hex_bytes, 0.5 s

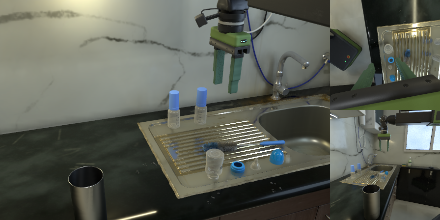R 163 344 837, 0 100 -1, -44 0 90, 58. Camera 667, 0 45 89, 100 0 0

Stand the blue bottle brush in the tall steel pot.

342B167FD7E57F9A6E782
